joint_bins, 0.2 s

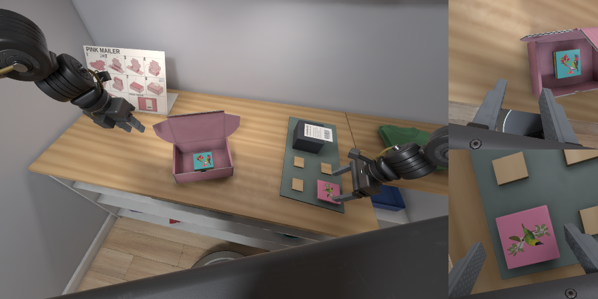R joints 98 94 -122 125 -52 -2 -124, 321 -448 81, 18 33 -93, 87 -49 -1, 93. L joints 108 38 -103 110 -66 6 -36, 549 197 250, 20 -25 -95, -35 -92 17, 39. Torso joints 760. Head -10 53. Camera 124 -13 647, 59 -10 -80, -17 -98 0

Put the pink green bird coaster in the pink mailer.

126 127 126 126 131 128 126 216 128 128 128 128 128 128 128 91 128 128 128
